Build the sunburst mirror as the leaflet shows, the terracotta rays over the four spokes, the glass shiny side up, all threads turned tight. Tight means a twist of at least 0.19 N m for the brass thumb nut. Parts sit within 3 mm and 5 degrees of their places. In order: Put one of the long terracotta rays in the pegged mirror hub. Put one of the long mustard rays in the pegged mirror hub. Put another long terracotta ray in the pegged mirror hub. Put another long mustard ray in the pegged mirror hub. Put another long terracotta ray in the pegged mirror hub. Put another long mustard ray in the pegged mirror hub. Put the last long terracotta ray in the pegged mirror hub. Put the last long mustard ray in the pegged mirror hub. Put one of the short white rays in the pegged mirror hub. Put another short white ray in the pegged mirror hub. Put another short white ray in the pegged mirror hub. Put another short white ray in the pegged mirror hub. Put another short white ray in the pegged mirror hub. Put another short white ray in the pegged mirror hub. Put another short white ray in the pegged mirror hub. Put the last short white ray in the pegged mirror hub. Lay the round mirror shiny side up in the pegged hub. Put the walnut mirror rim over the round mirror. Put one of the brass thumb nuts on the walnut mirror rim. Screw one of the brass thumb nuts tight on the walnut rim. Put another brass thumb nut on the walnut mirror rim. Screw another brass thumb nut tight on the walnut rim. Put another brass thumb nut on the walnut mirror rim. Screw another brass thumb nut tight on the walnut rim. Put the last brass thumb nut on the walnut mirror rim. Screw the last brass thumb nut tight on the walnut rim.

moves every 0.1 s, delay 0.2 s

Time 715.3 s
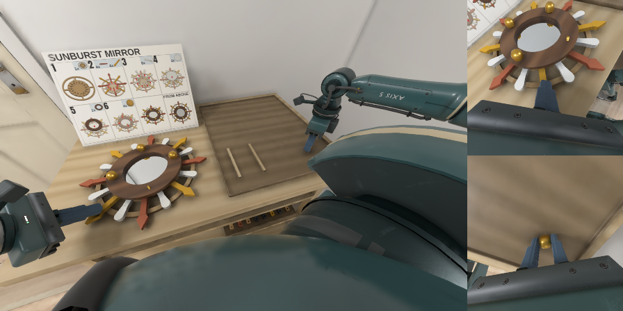C546 R570595352500600500554500584024e620534296 L423592295532570564567532432000e379530194 E463546

R468472488500474500500
R453485483500463499500
R449494481500459499500
R452499482500458500500
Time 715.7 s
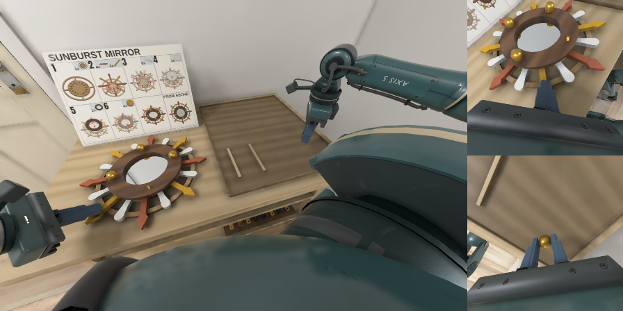C546 R560583348500600500527500596024e619535299 L423592296531570564567532432000e379530194 E463546

R456501484499458500500
R459500485499458500500
R461500486500459501500
R462500486500459500500
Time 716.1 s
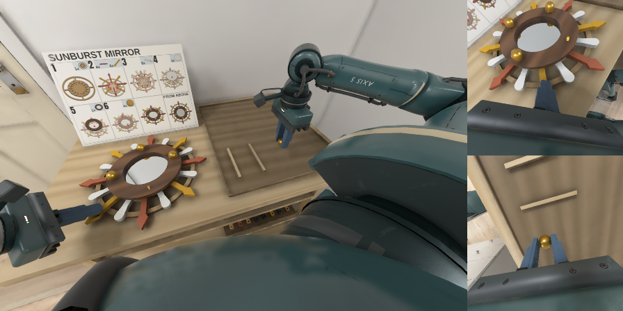C546 R539582341501600500464500593024e610538315 L423592296532570564567532432000e379530194 E463546

R462500487500458500500e468506531 Le500500502
R463500488500458500500e467503529
R464500488500458500500
R464500487500458500500
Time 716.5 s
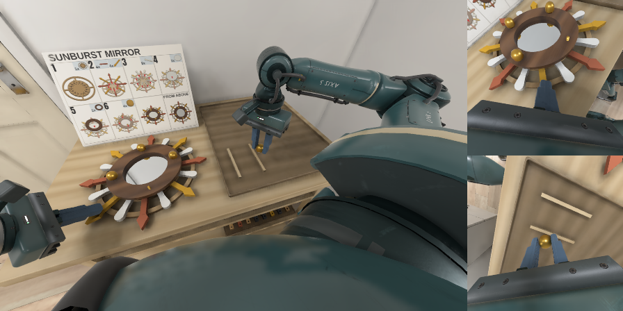C546 R522582335500600500415500553024e598542329 L423592295532570564567532432000e379530194 E463546

R464500487500459500500
R465500487500459500500
R464500487500458500500
R463500487500458500500
